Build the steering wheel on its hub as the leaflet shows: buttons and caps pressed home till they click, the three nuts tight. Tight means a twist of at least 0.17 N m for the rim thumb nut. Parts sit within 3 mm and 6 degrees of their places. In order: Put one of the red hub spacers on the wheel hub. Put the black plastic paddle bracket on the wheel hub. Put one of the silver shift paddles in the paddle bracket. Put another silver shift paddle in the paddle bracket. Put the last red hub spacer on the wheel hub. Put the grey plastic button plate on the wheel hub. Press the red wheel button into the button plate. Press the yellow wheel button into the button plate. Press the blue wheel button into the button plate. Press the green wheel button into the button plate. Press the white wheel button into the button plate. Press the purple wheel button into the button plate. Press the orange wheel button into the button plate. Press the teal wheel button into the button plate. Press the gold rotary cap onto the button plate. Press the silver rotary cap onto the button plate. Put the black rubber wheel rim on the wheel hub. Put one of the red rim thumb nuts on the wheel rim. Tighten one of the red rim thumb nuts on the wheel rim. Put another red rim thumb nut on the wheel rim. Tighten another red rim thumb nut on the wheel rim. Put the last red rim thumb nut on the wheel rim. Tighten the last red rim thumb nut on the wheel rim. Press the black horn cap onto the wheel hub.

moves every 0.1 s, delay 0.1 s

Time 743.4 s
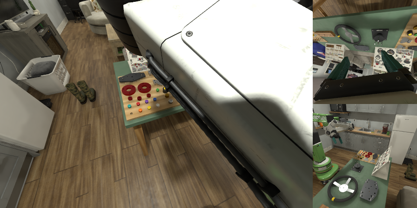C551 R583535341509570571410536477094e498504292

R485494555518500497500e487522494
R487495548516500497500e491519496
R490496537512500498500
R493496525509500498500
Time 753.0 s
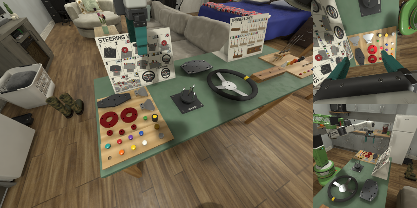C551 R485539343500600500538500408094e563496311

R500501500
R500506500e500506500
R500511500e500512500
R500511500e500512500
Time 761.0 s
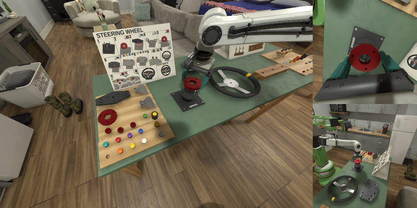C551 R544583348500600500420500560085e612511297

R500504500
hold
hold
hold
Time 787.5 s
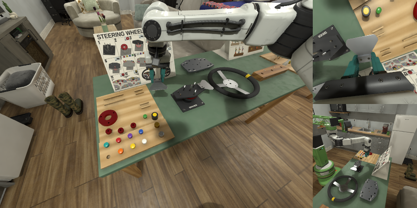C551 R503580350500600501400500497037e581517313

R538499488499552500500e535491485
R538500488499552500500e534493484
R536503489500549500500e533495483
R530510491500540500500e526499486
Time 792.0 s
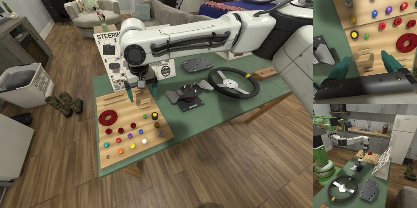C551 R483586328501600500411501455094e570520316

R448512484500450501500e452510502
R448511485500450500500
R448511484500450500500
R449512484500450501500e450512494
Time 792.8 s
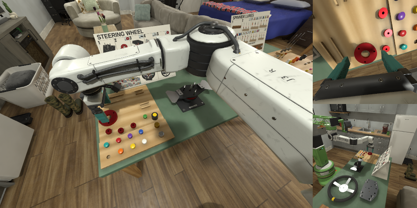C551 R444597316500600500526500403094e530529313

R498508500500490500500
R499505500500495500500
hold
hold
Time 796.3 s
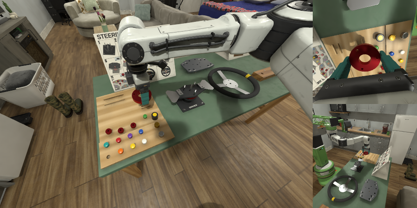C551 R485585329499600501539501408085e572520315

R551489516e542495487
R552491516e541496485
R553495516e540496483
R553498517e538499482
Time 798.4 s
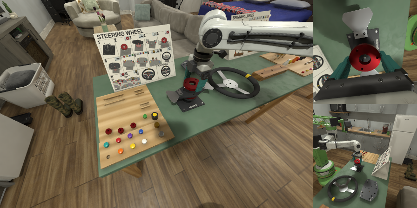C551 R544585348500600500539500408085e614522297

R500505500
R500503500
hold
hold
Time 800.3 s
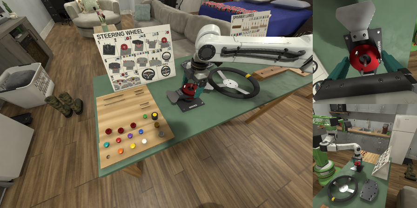C551 R544594348500600500539500408094e614528298

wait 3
R500491499e498491501
R501482501
R503471507501500501500
R508466516503501502500
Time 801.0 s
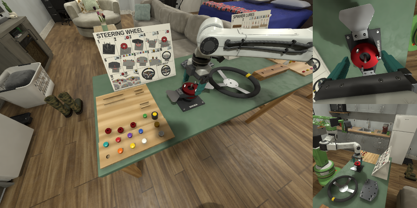C551 R544588349500600501539501408094e613524297

R515474530507500503500
R521487543511500504500e507501495
R524495550512500505500e506506496
R525496552513500505500e505507496
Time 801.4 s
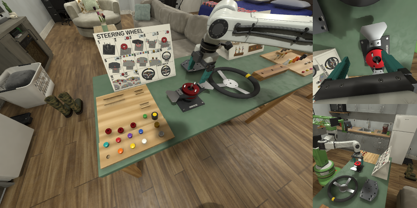C551 R551580363495599512538513408094e615522296

R525498552513500505500e504512497
R525497552513500505500e501514500
R524498551513500505500e499515502
R524502551514500505500e497515503
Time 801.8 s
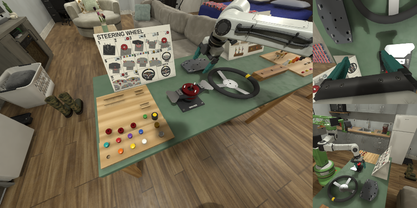C551 R562579385487595529536531412094e616526295

R524506551514500506500e495517504
R524510550514500506500
R523515549514500505500
R522518547513500505500
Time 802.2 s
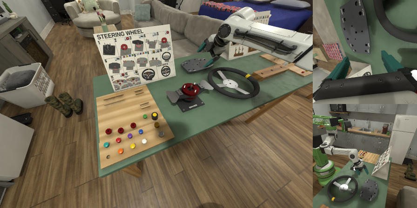C551 R572582406480587546533550420094e614533297

R520519544512500505500
R517519537511500504500
R511518523508500502500
R505515510
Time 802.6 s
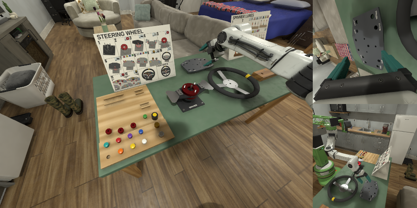C551 R580589422474577558530564429094e605542302

R501509503
R500504502
hold
R499501500
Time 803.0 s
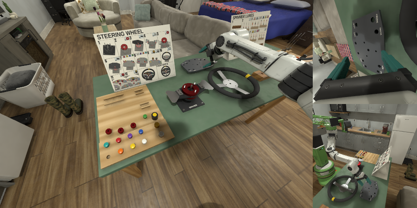C551 R580593424474576560530565430094e603545303

hold
hold
hold
R500507499
R500515498500501500500e501506498
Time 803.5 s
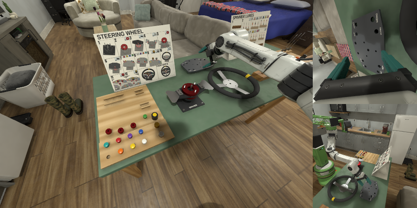C551 R580593424474576560530565430094e603545303

R500519498e500508498
R500517500e497506499
R499512502
R498507504501500501500
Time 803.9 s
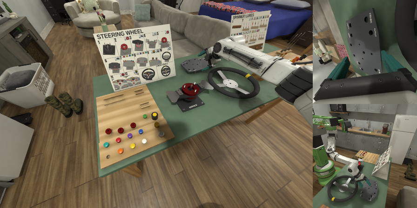C551 R580600423475576560529565430094e602548303

R497500506503500501500
R496495508505500502500
R495492510507500503500
R495492512510500504500
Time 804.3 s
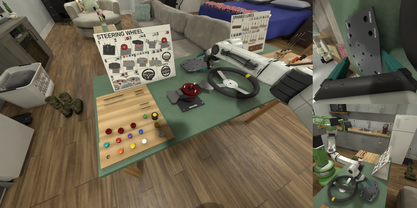C551 R579601425474574562528567432094e600549303

R494493514512500505500
R494494515512500505500
R494495514511500505500
R495496512510500504500
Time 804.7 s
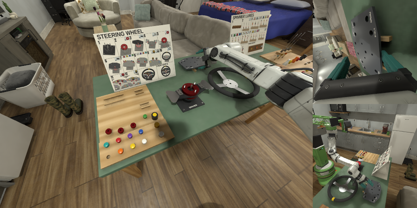C551 R577598432469561573523579444094e599553303

R495498511509500504500
R496497509508500503500
R498498506505500502500
hold
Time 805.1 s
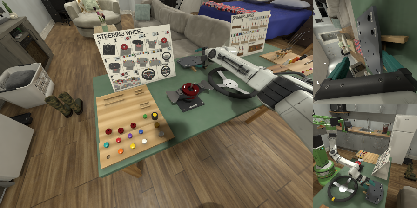C551 R575597436466549580519587455094e596556304

R499499501
hold
hold
hold
R500497500501500500460
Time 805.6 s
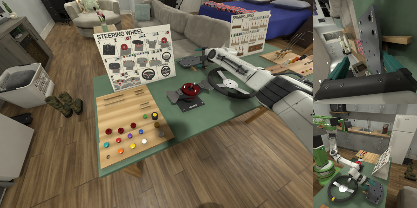C551 R574597437466547581518588456094e595557304

R500496501501500500460
R500495501500500500460
R499495501
R500496500500500500460
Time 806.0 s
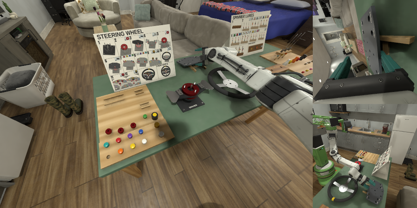C551 R574595437466547581518588457081e595556304

R500498500500500500460
R500499500500501500460
R500500500500500500460
R500500499500500500460
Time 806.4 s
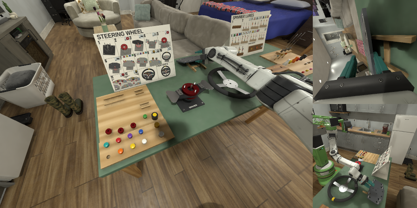C551 R574595437466547581518588457049e595556304

R500499500500500500460
hold
R500499500
hold
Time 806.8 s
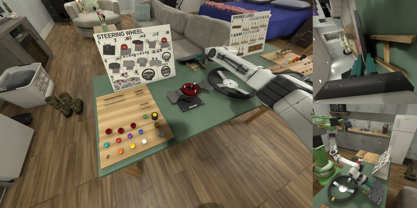C551 R574595437466547581518588457009e595556304

hold
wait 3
R503492494
R506483487501500501500
R512470479503500502500e539501476
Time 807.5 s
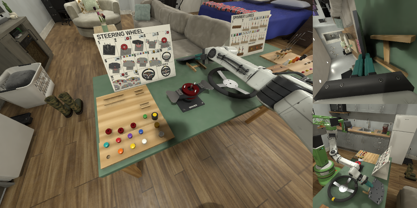C551 R574594437466548581518588456008e597556303

R514462472504500502500e544501470
R516456467505500502500
R514456464505499502500
R509462458507499503500
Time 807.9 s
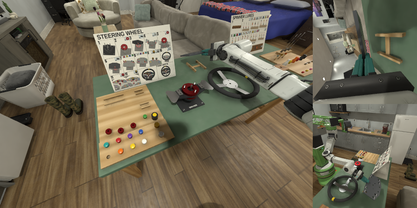C551 R580580426466544583516590460008e613557292

R502469452509500504500
R493482447511500505500
R485490445512499505500
R481496445513499506500
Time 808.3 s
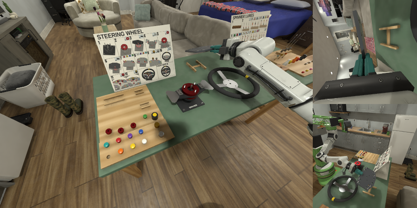C551 R582568406464533588512595470008e624568274

R480499445512499505500
R478503446510499505500
R476505447509500504500
R473509448508500503500
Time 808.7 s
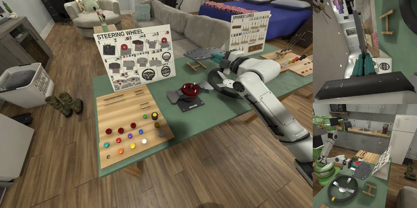C551 R574568383462516591506599485008e619590254

R472511449506499502500
R472513451506499502500
R472513453506499503500
R474512457505499503500
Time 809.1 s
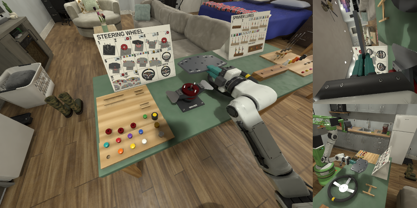C551 R564572364462508592503600493008e605608234

R477511461504499502500
R479512466
R481513470e497499468
R485511477e505495475
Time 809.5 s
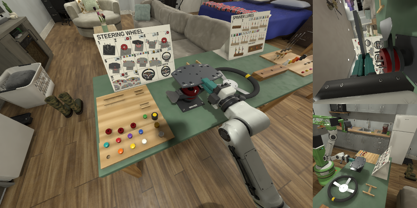C551 R554578345462501592500600499008e593614216

R489509484e507494483
R493506490e506496490
R496503495e505498495
Re502499498
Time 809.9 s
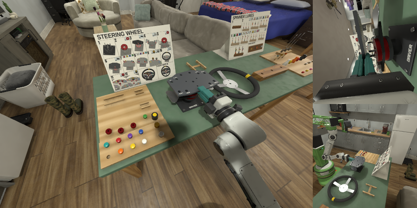C551 R549582337461501592500600499008e595612208

hold
R500500500
hold
hold
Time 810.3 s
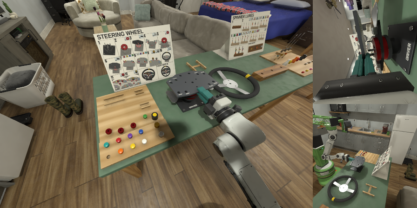C551 R549582337461501592500600499008e596612208

R500500500501501501500e500500499
R500502500502501500500e501500498
R500504500502500500500
R501505500
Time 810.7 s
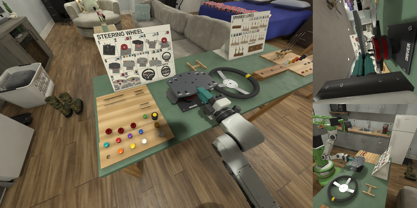C551 R549583337462500592500600500008e596611208

R501505500
R500505500e502498499
R500504500
R500506500
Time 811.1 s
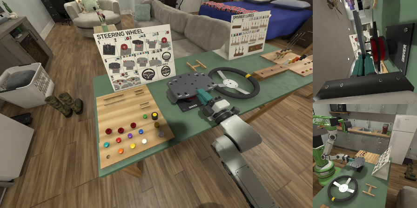C551 R549585337462499592499600501008e597611207

R500505500
R500505500e502499500
R500505500e503499500
R500505500e499500499
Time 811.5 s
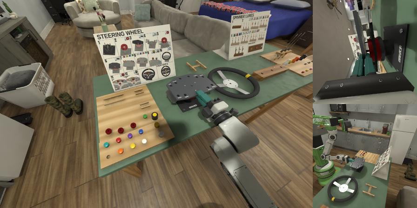C551 R549587337462500592500600500008e598610206

R500504500e496501498
R500505501
R500505500
hold
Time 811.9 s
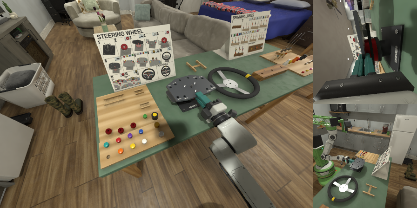C551 R549590337461500592500600500008e598610205

hold
R500501500
R500500500499500500516
hold
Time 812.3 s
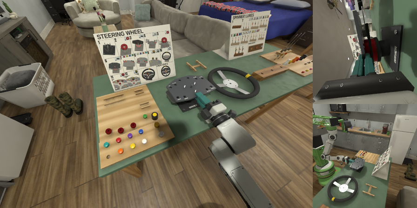C551 R549590337462499592500600501008e597611205

hold
hold
hold
hold
